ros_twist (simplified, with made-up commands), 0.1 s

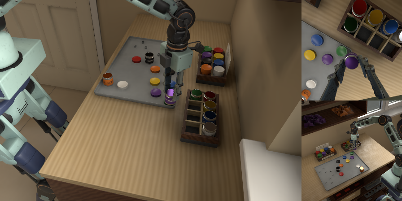R 628 35 100, 0 0 -100, 64 -77 0, 42. Base. Camera 613 -589 637, -7 72 -69, 99 12 3

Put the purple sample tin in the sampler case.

twist: {linear: {x: 0.224, y: -0.004, z: 0.018}, angular: {x: 0.00, y: 0.00, z: 0.00}}
gripper: {position: 0.033}
cmd_vel: {linear: {x: 0.000, y: 0.000}, angular: {z: 0.00}}
